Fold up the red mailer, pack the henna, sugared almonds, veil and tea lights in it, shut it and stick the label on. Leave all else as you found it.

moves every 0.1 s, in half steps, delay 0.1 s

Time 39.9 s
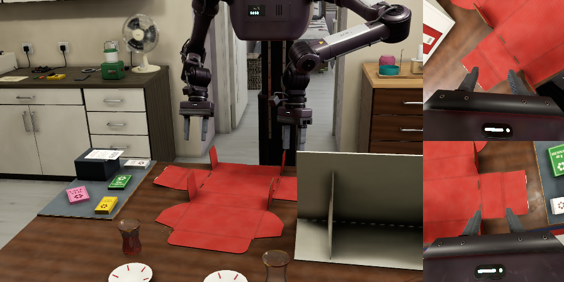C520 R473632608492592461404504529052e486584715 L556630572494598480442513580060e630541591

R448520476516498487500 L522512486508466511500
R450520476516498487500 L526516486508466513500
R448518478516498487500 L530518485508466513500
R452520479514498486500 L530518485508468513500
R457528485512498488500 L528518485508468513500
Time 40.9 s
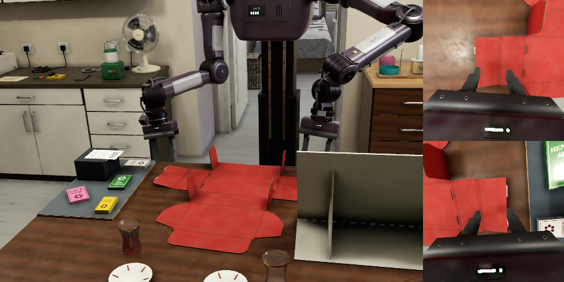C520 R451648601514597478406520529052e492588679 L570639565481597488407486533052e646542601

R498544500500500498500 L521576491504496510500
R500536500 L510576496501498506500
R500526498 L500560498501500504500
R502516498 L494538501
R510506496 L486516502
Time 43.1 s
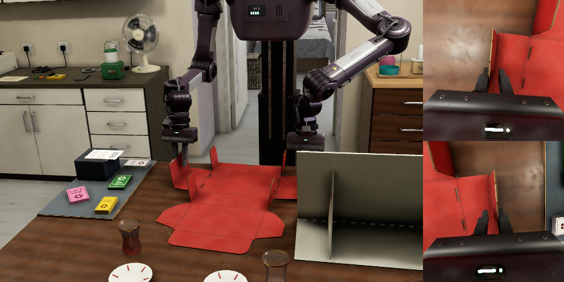C520 R464649598495599483404500530020e485588690 L562649567494598484404500529020e632550596

hold
hold
hold
L502502498
R502498498 L504498497
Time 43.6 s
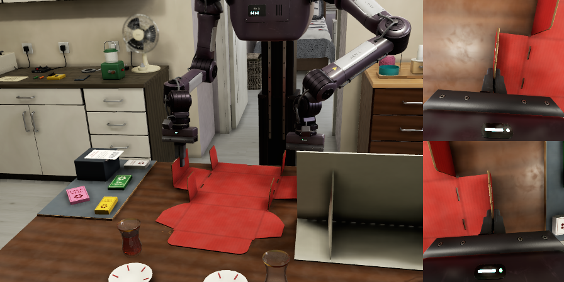C520 R464649597496599484404501529002e486588690 L562649568494598484404499530002e632550596

R508490497 L506492497
R517476493 L508480497
R529460489 L508464499
R541454488 L502456500
R549456488 L493454505
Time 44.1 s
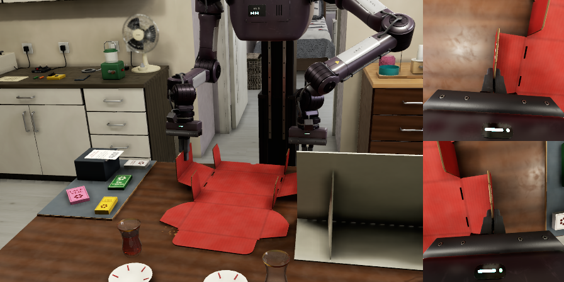C520 R470640596495599484404500529002e490588689 L564641567495598483404500529002e635547596

R545466489 L489460506
R531478491 L488472504
R519490493500500498528 L490488502500500500528
L492496501
hold
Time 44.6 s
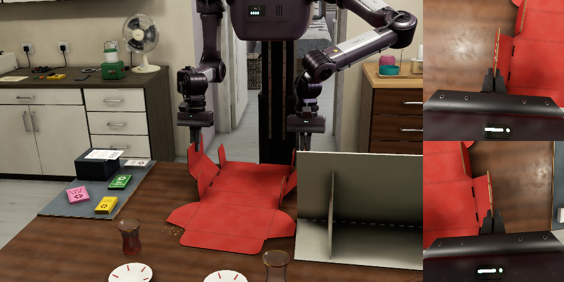C520 R478634594495599484404500529002e494589688 L562635569495598483404500529002e635545595

R500502498500500500500
hold
hold
hold
hold
R492502501 L506502497
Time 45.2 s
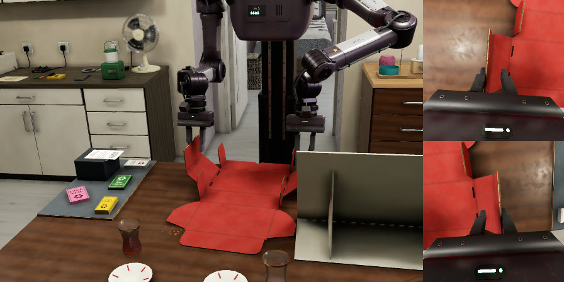C520 R478634594495599484404500529030e494589688 L562635569495598483404500529030e635545595

R481502505 L517502493
R469498507 L529498489e525482506
R459488511 L540488486
R465482512498500500496 L537482488500504500520
R484480513494500501500 L521480493500508498500
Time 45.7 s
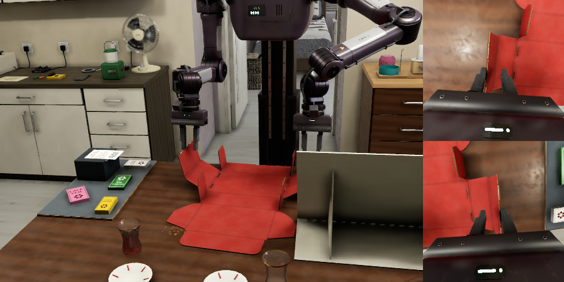C520 R470632597495598483404500529030e497588688 L570632566495598483405500530030e641541597

R511486517486500504500 L500484500499514496500
R540498522477500510500 L481492507497524496500
R555506526473500508500 L474500512497528494500
R559510527473500506500e364456599 L472502513497528494500
R559510525473498506500e347436567 L473502510497528496500
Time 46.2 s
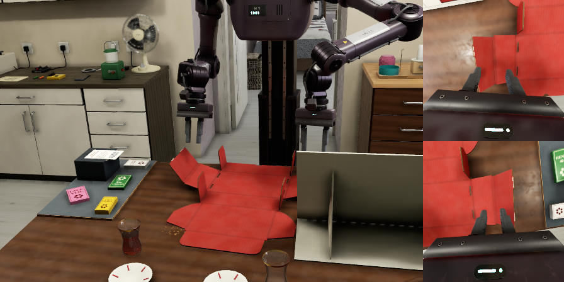C520 R479630602489593466405499530026e477583710 L567630568495598482412504548050e639541595

R549512529475498506500e353426531 L477502508497526496500
R538514533477500506500e378432499 L477502508497524496500
R530516536477500506500 L479502509497522496534
R526516536477500506500 L481502507497522494500
R527516540477500506500e497498496 L483502505495524495500
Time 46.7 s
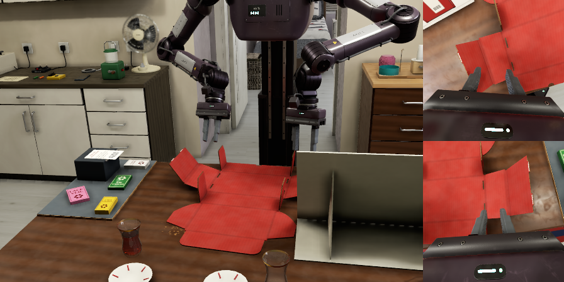C520 R491633611484582445404500529026e448568710 L561629571494598481426509567050e635542593

R529516542475502508500e532518521 L485502504495526495500
R533516543471502509500e543522530 L487502506495530495500
R531514542473502508500 L488502504495534493500
R523510531481500507500 L490502504494534491500
R513506516488500504500 L488502502493534491500
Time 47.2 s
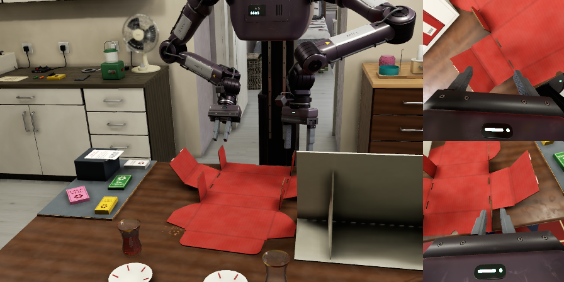C520 R500637623478565427404500529026e457573716 L557629573494597477449517585084e632541592

R505504505 L488504502493534493500e493490493
R502502500498500500500 L488504504493534493500
L488502502493534491500
L490502504494532491500
L490502504495532493500
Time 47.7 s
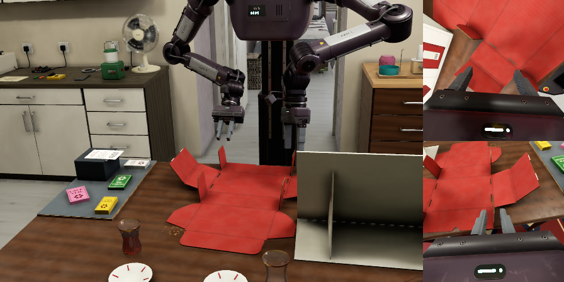C520 R501637625477561424404500529026e458573717 L554630574494596472481526595084e629540590

L488502502493534493500
L488502502493534491500
L488502504493534491500
L488502504495532493500
L492502503495528495500
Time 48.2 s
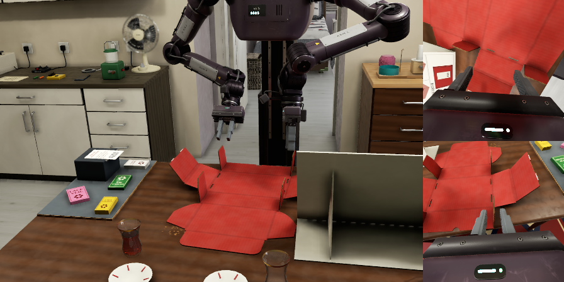C520 R501637625477562425404500529026e458573717 L551630576492595469515532593084e628539589

L494502501495520497500
L496502499497510496500
L498502498500504498500
hold
hold
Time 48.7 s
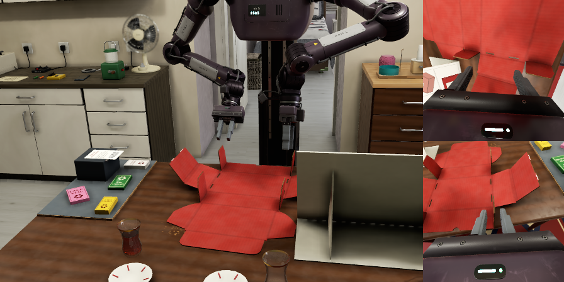C520 R501637625477562425404500529026e458573717 L550630576490594467528534590084e627539588

R496510488 L500502498500500500500
R494520477
R490530461
R489536453
R492532461
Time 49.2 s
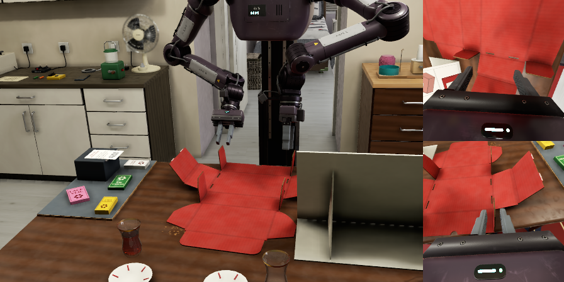C520 R500642619477561424404500529026e459575713 L550630576490594467528534590084e627539588

R494524473
R496512486
R499504496
hold
R500502498500500500474
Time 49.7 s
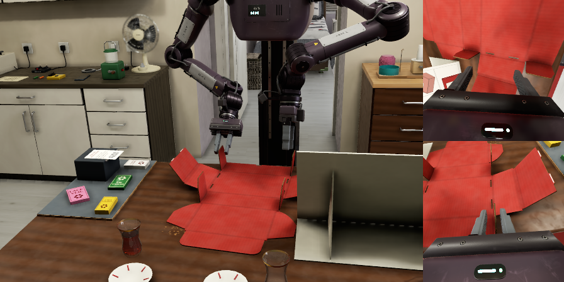C520 R499646614477561424404500529026e460576711 L550630576490594467528534590084e627539588

hold
hold
hold
hold
hold
R496502503 L496500499
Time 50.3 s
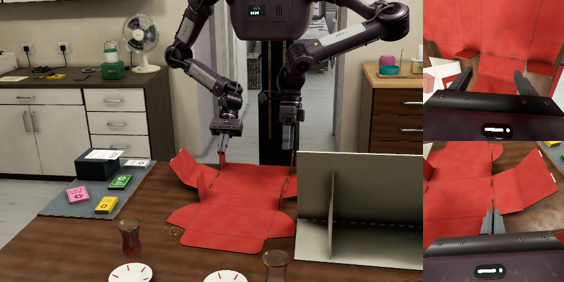C520 R499646614477561424404500529002e460576711 L550630576490594467528534590084e627539588

R491502507500502500500 L488494502
R489504506502502500500 L486494502500502500500
R492508499506502499500
R495510493514500496500 L500502498
R494510487523500494500e481494485
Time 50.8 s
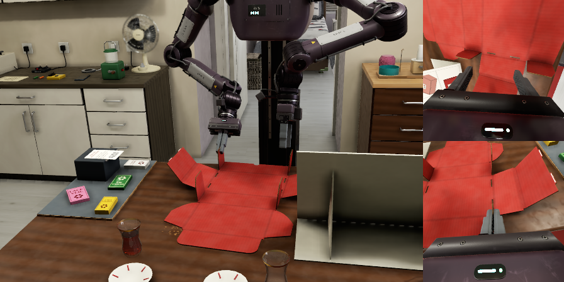C520 R497645614478566428404501529002e458575711 L549628577490594467528534589084e626539588

R493510483531500491500
R491510479535500490500
R491510479539500490500
R492512477539500490500
R492512477539500490500
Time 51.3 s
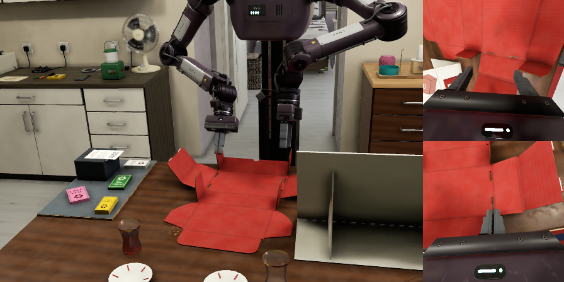C520 R496645609485585450405501530002e456575707 L549628577490594467529534590084e626539588

R491514481539500490500
R489514481537500490500
R489516483537502490500
R489518483539502490500
R491520481539502490500
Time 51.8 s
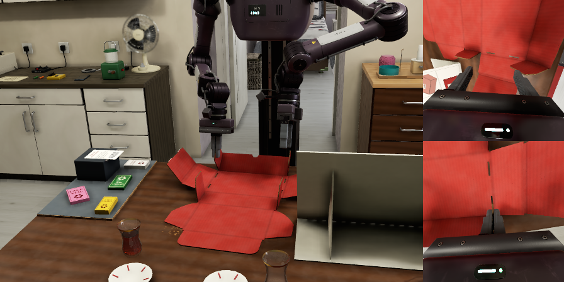C520 R494646604496598483404501529002e488587701 L549628577490594467528534590084e626539588

R491520481537500490500
R491522483535500490500
R492524485533500493500
R492524485531500493500
R494522489527500494500
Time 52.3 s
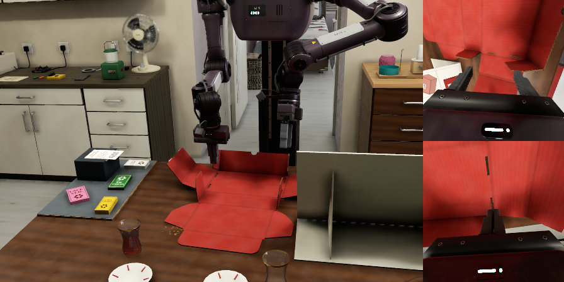C520 R492649599507598520405501530002e499587677 L549628577490594467528534590084e626539588

R495518493517500495500
R495514497508502499500
hold
R498510498
hold
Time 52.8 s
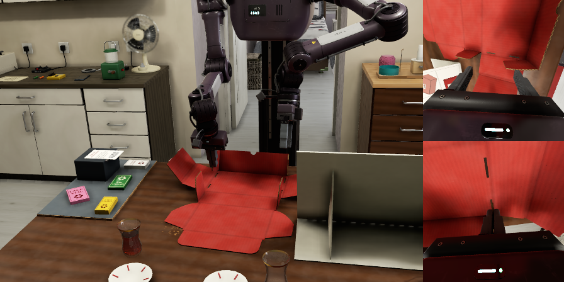C520 R492650599509596527405501530002e499586671 L549628577490594467528534590084e626539588

hold
hold
hold
L495502497
hold
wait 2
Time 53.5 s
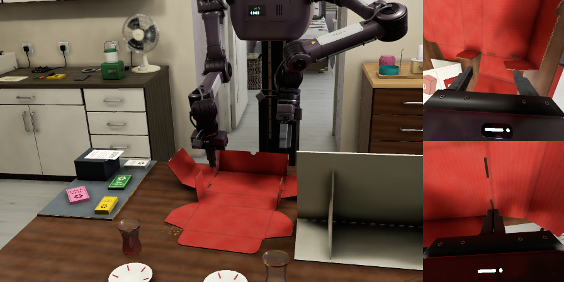C520 R492650599509596527405500530002e499586671 L548628577490594467529534590084e626539588

R492510501 L496512501
R488510504498502500500 L496522503500498500500
L496530503e492506499
L494532503
L496528501
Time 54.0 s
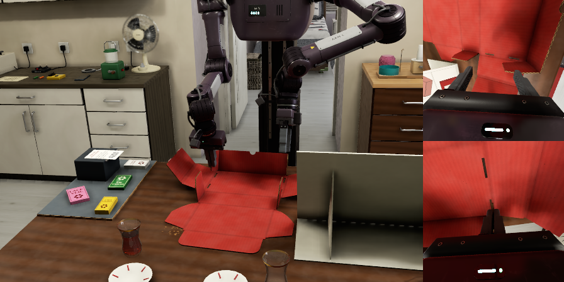C520 R491650599510596526405502531002e500586671 L548634578490594467528534590084e624540588

R494510503501500504524 L498522498
L498514498
hold
hold
hold
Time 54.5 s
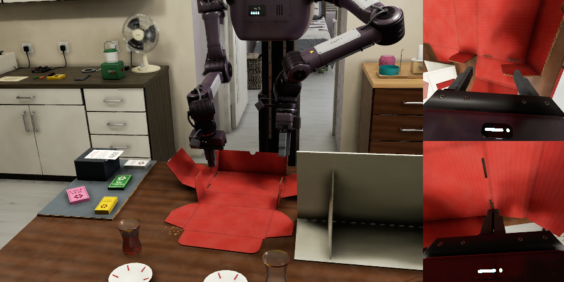C520 R491650599510596526405501532010e499586671 L548636578490594468528534590084e624541588

R498508498
hold
hold
R498500498
R497496496496498501500 L497512492
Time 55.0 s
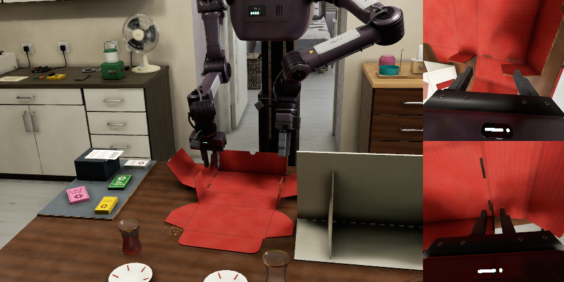C520 R491651600509596526405500531026e499586672 L548636578490594468528533590084e623541588

R497490492490498502500 L496512485
R496478488483500505500 L494516477
R496468485477498508500 L492518475
R495462483473498508500 L493516479
R495462479473498508500 L493516483
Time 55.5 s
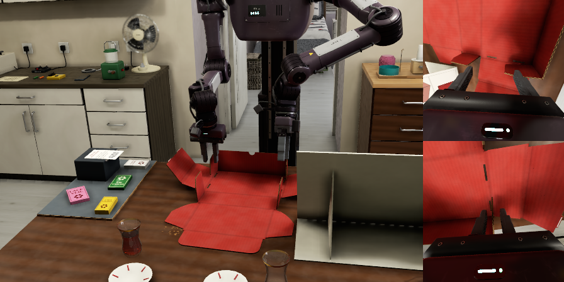C520 R490643597503600508405500530026e499588680 L546638573490594468528533590084e622542588

R491468467481498505500
R484476450
R477486429504500499500 L500508498
R474494415514500496500
R473496409517500495500
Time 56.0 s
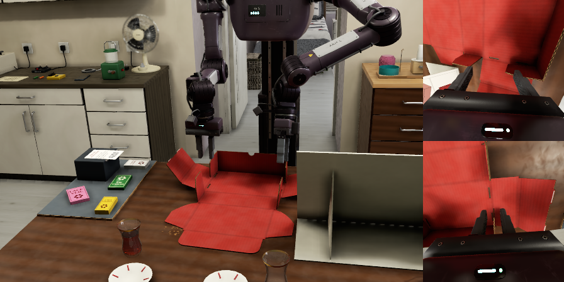C520 R484637579502600506404500529026e495585666 L546638571490594468528534590084e621542588

R476496413517500495500
R479500432515500496500
R484510452510500496500
R492530477504500499500
R497546496502500500500
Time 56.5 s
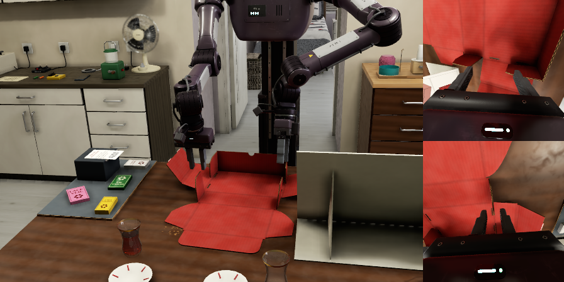C520 R480639565505599516404500529026e489572643 L546638571490594468528534590084e622542588

R499546504
R498532502
R500518500
hold
hold
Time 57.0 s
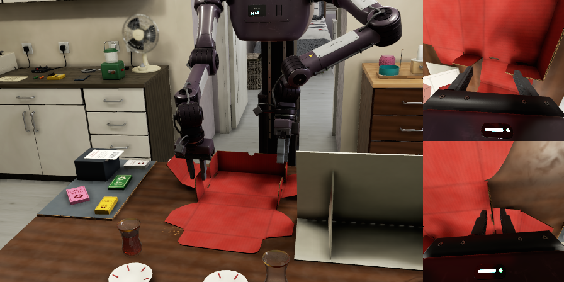C520 R480646566505598517404500529026e488571643 L546638571490594467528534590084e622542588

R500502498500500500474
hold
hold
hold
hold
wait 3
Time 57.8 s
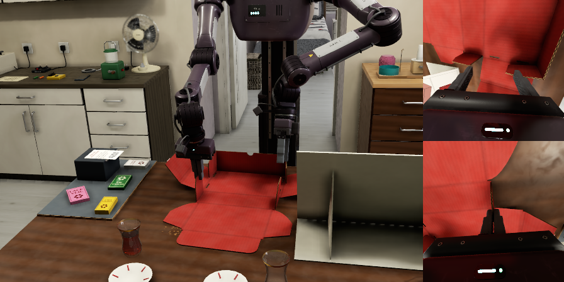C520 R481646566506598516404501528002e488571643 L546638571490594467528534590084e622542588

R496504499
R498508498498500502500
R500510500494500503500
R501510504485502506500
R502510510475502508500
R502510514469502509500
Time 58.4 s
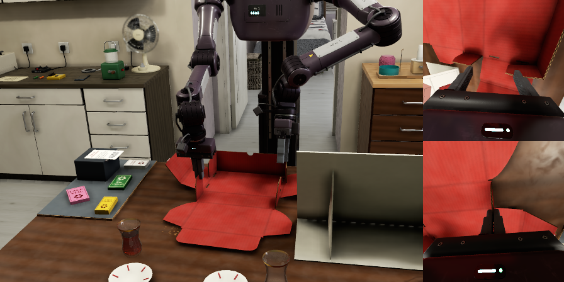C520 R482645567503599510404500528002e489577651 L546638571490594467528534590084e622542588

R501512518465502510500
R501514518463502512500
R503514518465502512500
R503516518465502510500
R503518518465500510500
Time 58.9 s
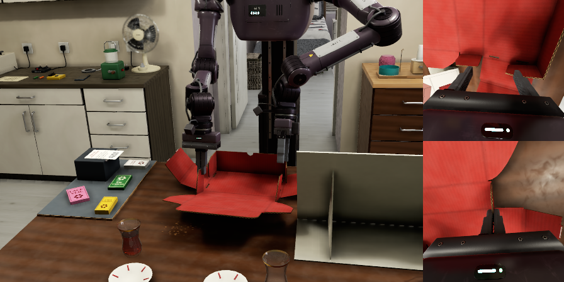C520 R483644572492596474404500529002e485586675 L546638572490594467528534590084e621542588

R503520520467500509500e437498577
R503520520467500509500e432488568
R503524518469500509500
R503526518469500509500
R503526518471500507500
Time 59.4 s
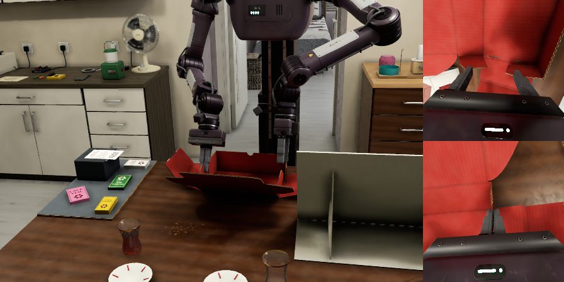C520 R485645577484583446404500528002e468583692 L546638572490594467528534590084e621542588

R503528518477500506500
R503532522486500504500
R504540526494500501500
R507548529
R507550529
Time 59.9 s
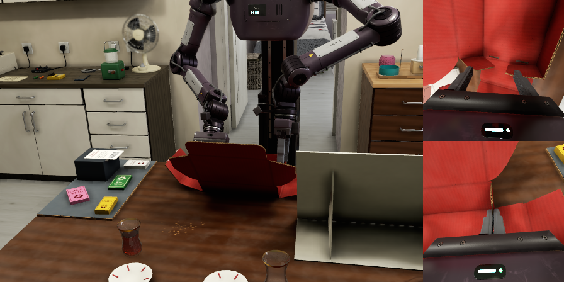C520 R486647581480567429404501528002e466582697 L546638571490594467528534590084e621542588

R503542520
hold
hold
hold
L500510498504498499508
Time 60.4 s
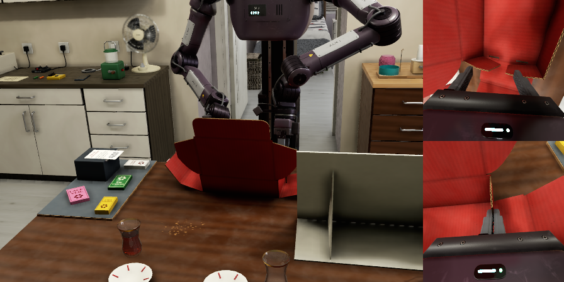C520 R487650583480568429404500528002e466582698 L546638572490594467528534590084e621542588

L499512496508498497500
L499514494515498496500
L499516492521498495500
L500522498523500492500
L500520500521500493500
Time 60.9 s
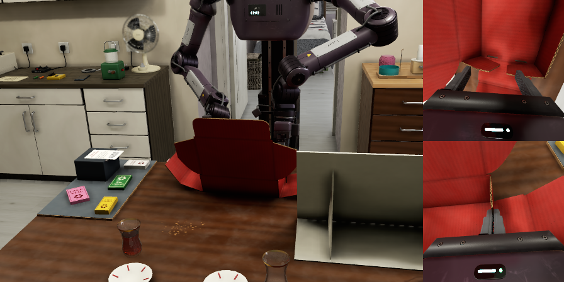C520 R487650583480568429404500528002e466582698 L546640570494598480527520594091e616542587

L500518500517498495500
L498514502512500498500
R499520504508502499500
R498514502504500499500
R498506500502500500500
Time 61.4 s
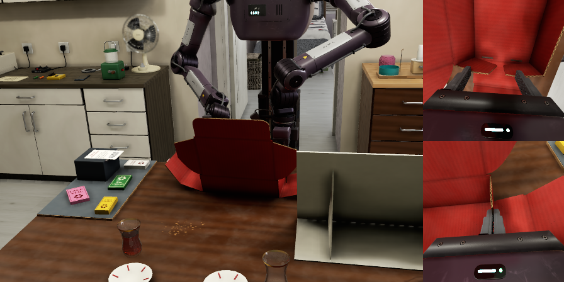C520 R487650583479568429404500528002e466582698 L546641570498600492528508596091e613543586

R498502498500500498512
R498500498
hold
hold
L500510500
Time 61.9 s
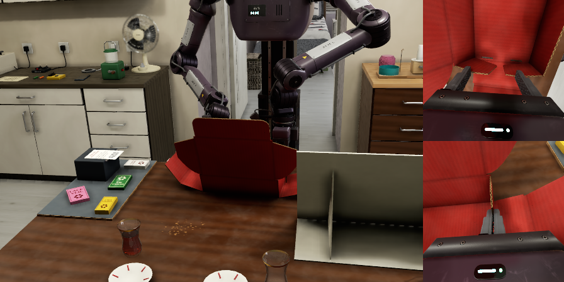C520 R486650583480568429404501528007e466582698 L545641570498600492528509596092e613542586

hold
R500502498500500500500 L503510504502498500475
R502494500504500499500 L504512510506498499500
R503484504510500498500 L504516515512500496500
R501468508519500495500e483492505 L507518517514500496500
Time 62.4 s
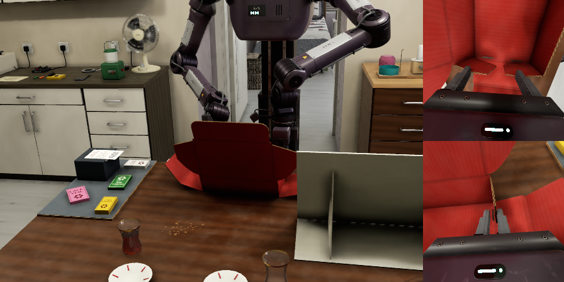C520 R487648584480569431404501528014e465581699 L546641571498600494527507596092e613543586

R502454510527498492536 L506520515514500496500
R500446510529498491500 L503516508510500496500
R496450513527498490500
R479460509522498486500
R457474511520500483500
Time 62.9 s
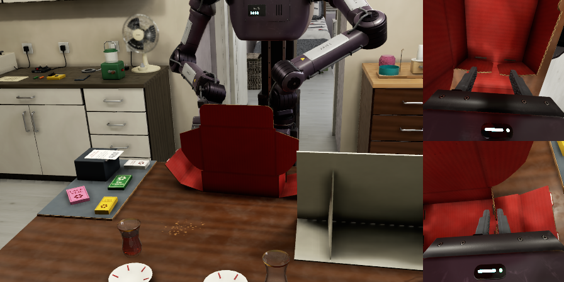C520 R486635587488585448404502527029e470583702 L546642573500600500528500596067e611543586

R463490510514500486500e573520503
R485500504e501500494
Re452490491
Re440484489 L500512500502500500500
R498504498e439480487
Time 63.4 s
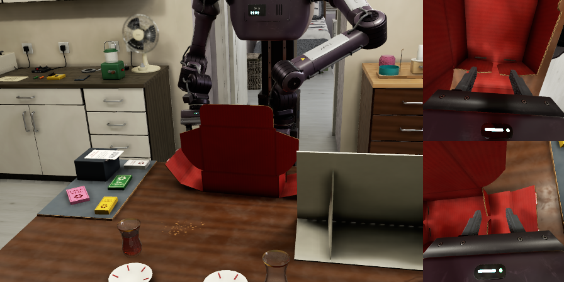C520 R480632589494589455404508527050e471584700 L546642573501600501528499596067e611543586

Re439476485
Re440474481
Re442470479
Re444468477
Re443464475
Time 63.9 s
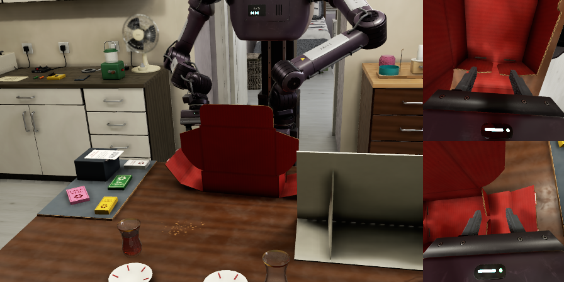C520 R480632589494589455404508527050e454576694 L546642573500600501528499596067e611543586

Re447462474
Re451460473
Re455458471
Re459458470
Re463458469
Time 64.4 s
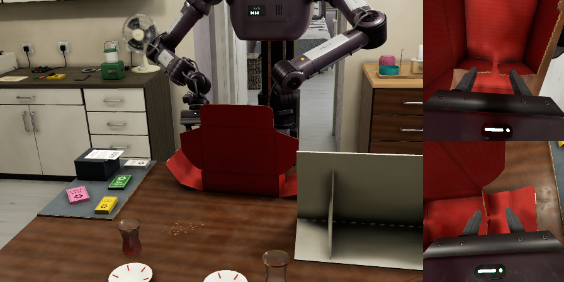C520 R480632589494589455404508527050e441565686 L546642573500600501528499596067e611543586

Re467458469
Re471458470
R492500499503498495510e472458478
R464496506507498483500e470456503
R441494513512498472500
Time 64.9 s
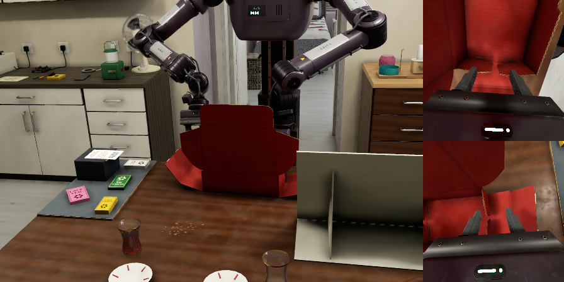C520 R479632590498590456404510527050e433553681 L546642573500600501528499596067e611543586

R440498518509496468500
R446504517505496465500
R448508516503496465500 L502512500
R450510514501496465500
R455514511499496466500
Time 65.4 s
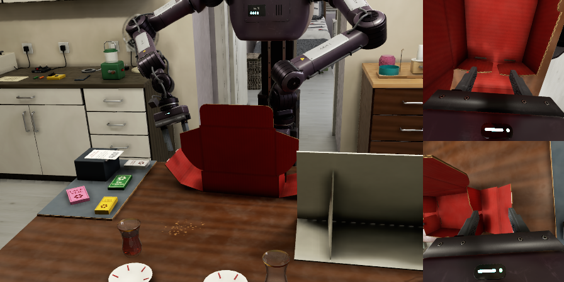C520 R463632595527588462411538525060e428545690 L546642573500600501528499596067e611543586

R461520510501496465500
R470526505499494466500
R478532501496494464500
R480536503499494466500
R483536505499494466500
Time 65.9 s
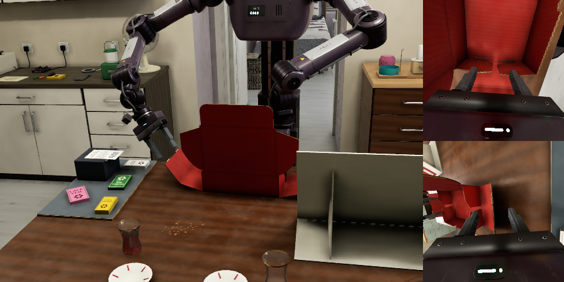C520 R453639598559571463430568519060e430550685 L546642573500600501528499596067e611543586

R484536503499494468500
R484532503498496472500e529512414
R488520498499498482500e523502429
R488510498500498490500e519500454
Re509502480
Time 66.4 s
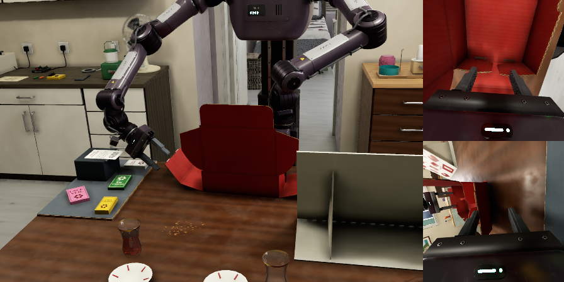C520 R450645599575556464446582515060e437553665 L546642573500600501528499596067e611543586

hold
hold
hold
hold
R499504496
hold
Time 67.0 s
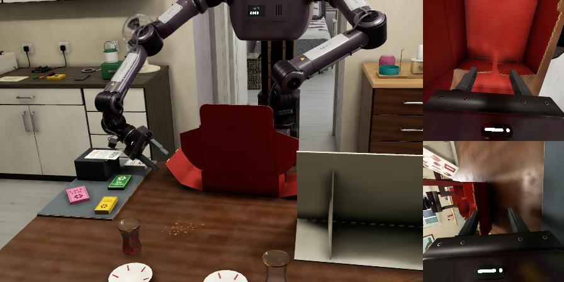C520 R449645600575555464446583515060e437553664 L546642573500600501528499596067e611543586

R501504496
hold
hold
R499502496 L502514498500500500493
L502516498498500500500
L502516498498500500500
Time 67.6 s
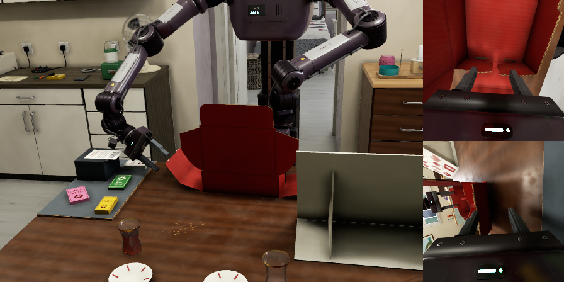C520 R449646599575555464446583515060e438553664 L546642573500600499528501596066e611543586

hold
hold
hold
hold
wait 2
R509512494500500498500
